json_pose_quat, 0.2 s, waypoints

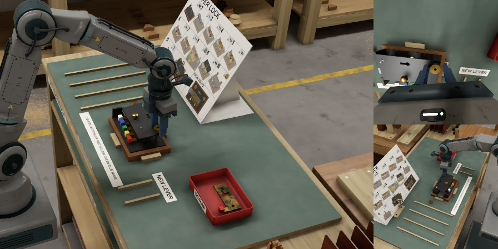R 511 -34 975, -1 0 -100, 16 -99 0, 36. Base. Camera -87 -1337 2104, 37 70 -61, 90 -43 6
{"arm": {"position": [0.511, -0.034, 0.975], "rotation": [0.001, -0.997, -0.080, 0.003], "gripper": 0.036}, "base": [0.000, 0.000, 0.000]}

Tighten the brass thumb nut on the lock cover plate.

{"arm": {"position": [0.511, -0.033, 0.975], "rotation": [-0.001, -0.992, -0.128, 0.002], "gripper": 0.041}}
